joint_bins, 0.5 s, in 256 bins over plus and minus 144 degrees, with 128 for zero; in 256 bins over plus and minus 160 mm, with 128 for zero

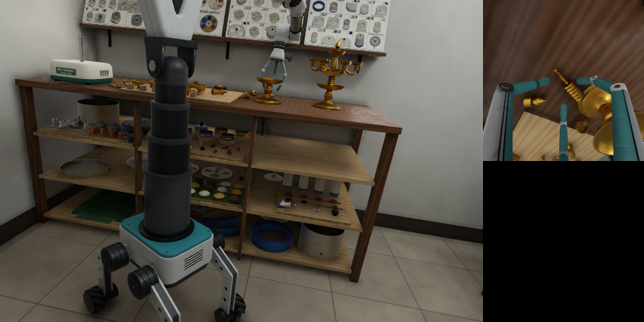R joints 59 102 -99 48 -51 72 -5, 174 -830 863, 0 13 -99, -52 85 11, 66, tips 0 -39 200, 34 19 199, -34 20 199. Torso joints 372. Base. Camera -781 608 1016, 58 -75 -33, -77 -63 10

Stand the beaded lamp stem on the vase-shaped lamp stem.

128 128 127 128 129 127 128 96 128 128 128 128 128 128 128 128 128 128 128 128 128
